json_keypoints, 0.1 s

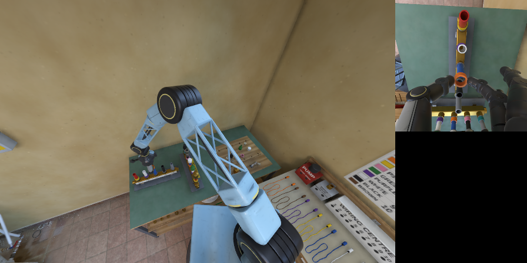R 479 574 210, 3 2 -100, 93 37 4, 26, tips 0 -27 176, 30 94 176, 0 23 178, -30 95 176. Base. Head 3 47. Camera 19 208 1103, 68 4 -73, 5 -100 0
{"arm": {"points": [475.2, 571.3, 330.1, 457.8, 565.1, 209.2, 500.9, 582.4, 211.1], "thumb": [0.0, -26.8, 175.7], "index": [30.3, 94.3, 175.9], "middle": [0.0, 23.0, 177.8], "ring": [-30.3, 94.8, 176.3]}, "base": [0.0, 0.0, 0.000], "head": [0.054, 0.820]}

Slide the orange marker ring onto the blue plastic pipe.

{"arm": {"points": [476.3, 570.7, 318.7, 465.7, 567.3, 198.2, 495.2, 579.1, 199.4], "thumb": [0.0, -19.4, 173.7], "index": [30.3, 94.4, 175.8], "middle": [0.0, 12.2, 174.5], "ring": [-30.3, 95.0, 176.1]}}
